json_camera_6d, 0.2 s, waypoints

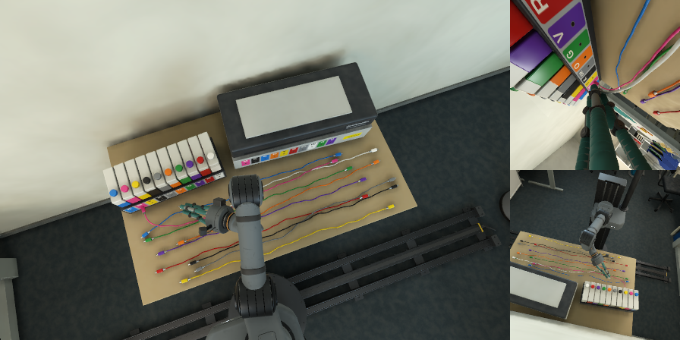R -269 148 1192, -85 -15 50, 42 37 83, 16. Base. Camera 1303, -1 -27 -96
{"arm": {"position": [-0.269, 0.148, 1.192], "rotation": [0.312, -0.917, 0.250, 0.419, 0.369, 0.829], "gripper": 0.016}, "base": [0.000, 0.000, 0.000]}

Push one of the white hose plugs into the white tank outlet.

{"arm": {"position": [-0.245, 0.143, 1.196], "rotation": [0.433, -0.870, 0.236, 0.399, 0.420, 0.815], "gripper": 0.000}, "base": [0.000, 0.000, 0.000]}
